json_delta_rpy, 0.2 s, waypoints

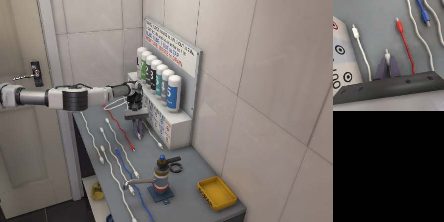R 839 -99 19, -7 -45 -89, -99 14 0, 12. Base. Camera 421 -1169 856, 40 75 -52, 90 -44 5

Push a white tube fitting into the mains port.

{"arm": {"position": {"x": -2.3, "y": -15.0, "z": 34.0}, "rotation": {"roll": 0.0, "pitch": 0.0, "yaw": -0.1}, "grip": 0.00}, "base": {"forward": -0.1, "left": 0.0, "turn_left": 0.0}}
